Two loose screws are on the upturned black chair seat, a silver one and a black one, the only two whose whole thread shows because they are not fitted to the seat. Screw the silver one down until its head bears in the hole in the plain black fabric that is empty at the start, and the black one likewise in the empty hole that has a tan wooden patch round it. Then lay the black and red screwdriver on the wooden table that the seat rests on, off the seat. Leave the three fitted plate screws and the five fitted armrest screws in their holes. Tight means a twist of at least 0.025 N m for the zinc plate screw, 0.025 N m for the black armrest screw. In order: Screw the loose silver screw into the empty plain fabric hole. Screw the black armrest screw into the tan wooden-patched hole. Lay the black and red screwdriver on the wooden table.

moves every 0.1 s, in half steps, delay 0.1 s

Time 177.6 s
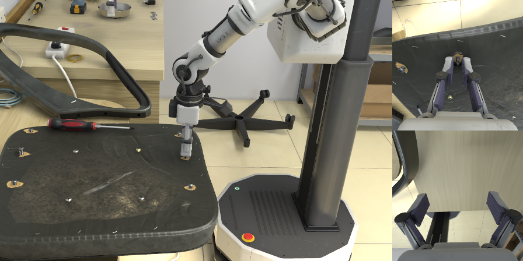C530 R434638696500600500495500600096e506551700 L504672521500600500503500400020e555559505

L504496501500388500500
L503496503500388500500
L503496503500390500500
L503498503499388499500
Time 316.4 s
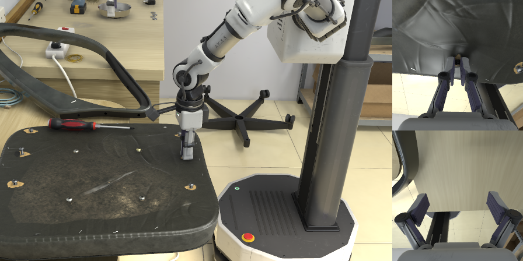C530 R434638696500600500495500600096e506551700 L504675522500600501487499599009e553561505

L503502503500616500500
L503502503499616501500
L503502503499618501500
L503502503500620500500
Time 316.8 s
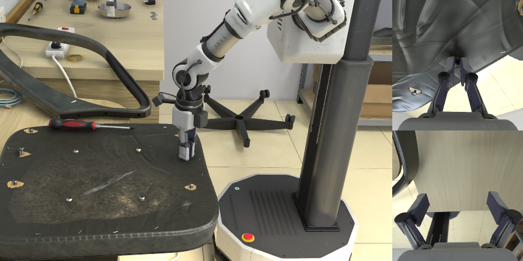C530 R434638696500600500495500600096e506551700 L504675522500600500568500574009e553560505

L503502503500618500500
L503502503500616500500
L503502503500616500500
L503502503500620500500
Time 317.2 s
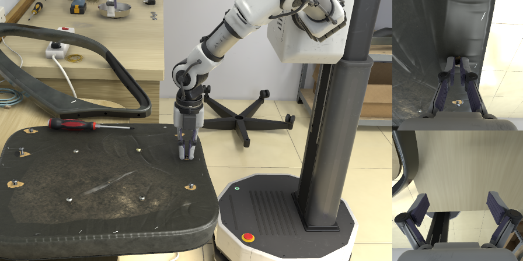C530 R434638696500600500495500600096e506551700 L504675521500600500600500495009e552560505

L503502503500620500500
L504502504500620500500
L504502504500618500500
L506502503500616500500
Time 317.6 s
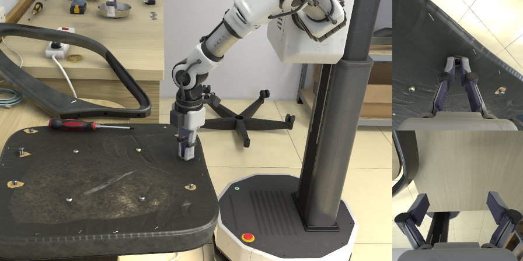C530 R434638696500600500495500600096e506551700 L504675522500600500558500419009e552560506

L504502501500618500500
L504502501500610500500
L504502501500568500500
L504502501500526500500
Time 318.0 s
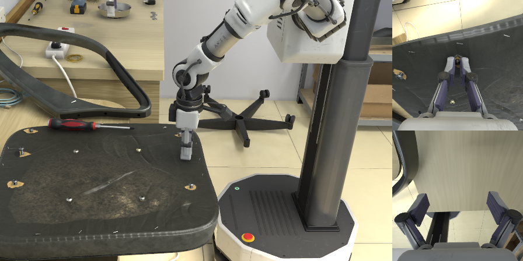C530 R434638696500600500495500600096e506551700 L504675522500600500481500402009e552560505

hold
hold
L504500501500452500511
L504498501500406500500
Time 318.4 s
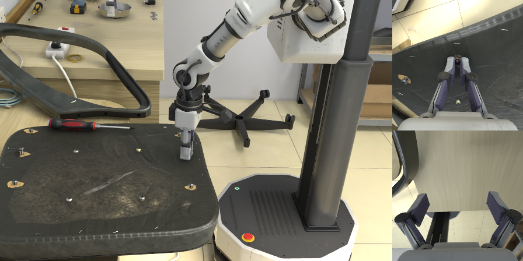C530 R434638696500600500495500600096e506551700 L504675522499600500480500402010e553560505

L504498501500390500500
L503498503500390500500
L503498503500390500500
L501496501500390500500
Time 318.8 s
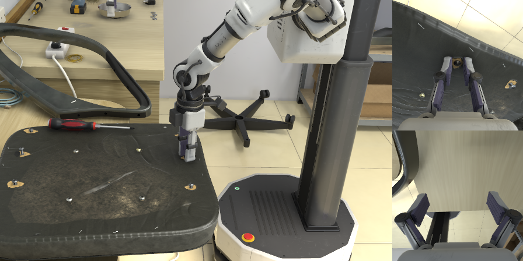C530 R434638696500600500495500600096e506551700 L504675522500600500557500418020e553560505

L501496501500390500500
L501498501500392500500
L503498503500390500500
L503498503500390500500
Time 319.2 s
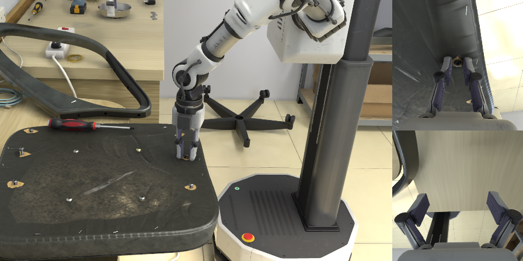C530 R434638696500600500495500600096e506551700 L504675522500600500599500486020e552560505

L503498503500390500500
L504498501500390500500
L504498501500390500500
L501498501500390500500
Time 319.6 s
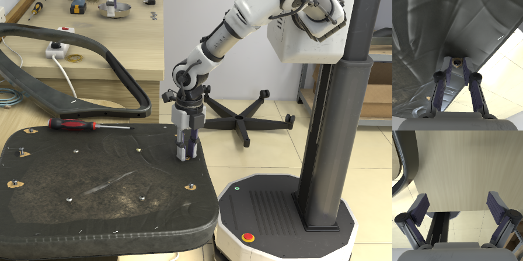C530 R434638696500600500495500600096e506551700 L504675522500600500577500564020e552560505

L501498501500390500500
L503496503500390500500
L503496503500390500500
L504498501500392500500
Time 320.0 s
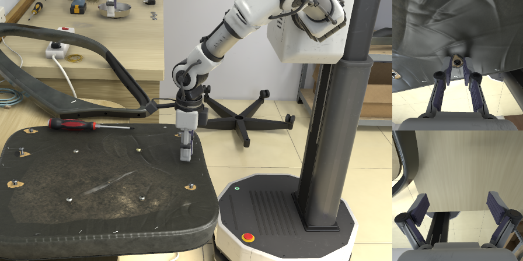C530 R434638696500600500495500600096e506551700 L504675522500600500506500600020e552560505

L503498500501392501500
L501498501501390501500
L503498503500390500500
L503498503500390500500
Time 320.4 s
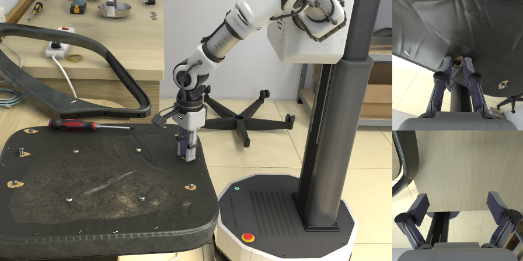C530 R434638696500600500495500600096e506551700 L504675522500600501431499572020e553561505

L503498503500390500500
L503498500500390500500
L503498500500390500500
L503498503500390500500
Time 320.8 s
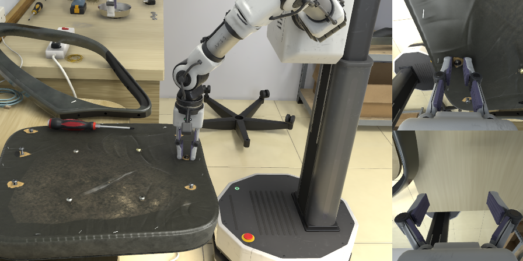C530 R434638696500600500495500600096e506551700 L504675522500600500400500498020e553561505

L503496503500390500500
L503498503499398501500
L501500501499436501500
L503502500500478500500
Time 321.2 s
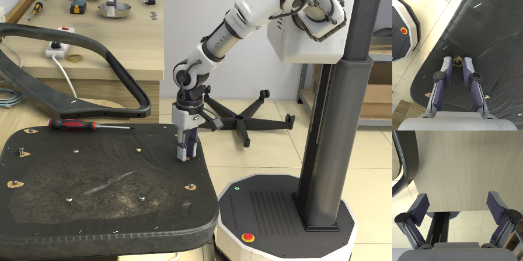C530 R434638696500600500495500600096e506551700 L504675522500600500429499430020e552560505

hold
hold
hold
hold
L503502503499502501489
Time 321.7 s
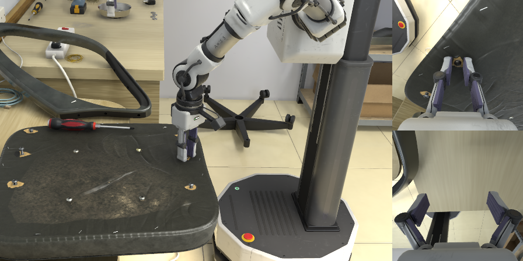C530 R434638696500600500495500600096e506551700 L504675522500600500432500427020e552561505

hold
hold
hold
L504502501500526500500
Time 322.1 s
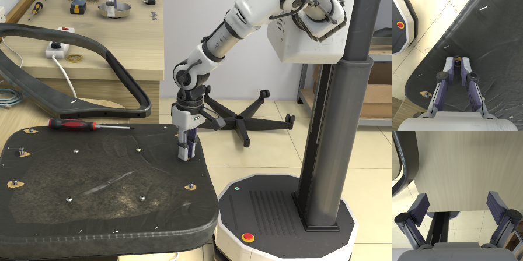C530 R434638696500600500495500600096e506551700 L504675522499600499432499427012e552560505

L504502501500568500500
L504502501500600497500
L504502501500612497500
L503502503500612500500
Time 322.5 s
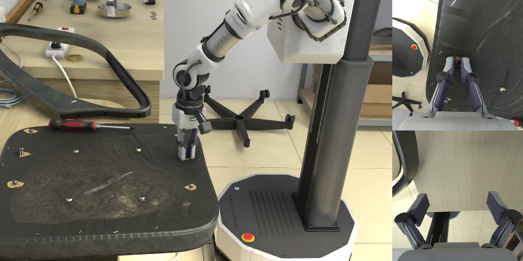C530 R434638696500600500495500600096e506551700 L504675522500600500404500471012e552560505

L503502503500612500500
L504502501500612500500
L503502500499612499500
L503502500499612499500
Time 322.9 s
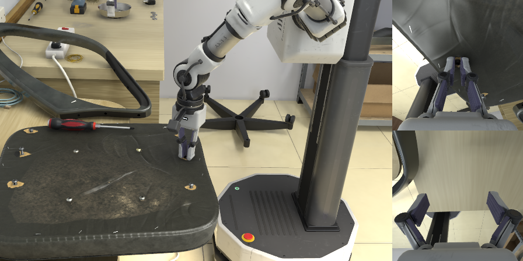C530 R434638696500600500495500600096e506551700 L504675522499600500414499551009e553561505

L501502501499612499500
L501502501500612500500
L501502501500612500500
L501502501499612499500
